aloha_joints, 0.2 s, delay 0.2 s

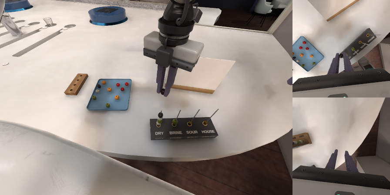R joints -66 147 60 42 115 -94 -162, 599 -395 177, 0 0 -100, -24 -97 0, 30. L joints 123 22 -104 102 -61 83 61, 398 56 174, 0 0 -100, -24 -97 0, 16. Torso joints 399. Base. Head 20 51. Camera 142 26 443, 60 22 -77, 34 -94 0
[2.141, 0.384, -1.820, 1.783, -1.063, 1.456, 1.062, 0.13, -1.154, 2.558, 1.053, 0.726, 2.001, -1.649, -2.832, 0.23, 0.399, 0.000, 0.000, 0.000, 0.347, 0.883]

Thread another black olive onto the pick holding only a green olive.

[2.162, 0.218, -1.757, 1.743, -1.009, 1.440, 1.070, 0.09, -1.154, 2.556, 1.053, 0.731, 2.001, -1.646, -2.830, 0.23, 0.400, 0.000, 0.000, 0.000, 0.346, 0.883]
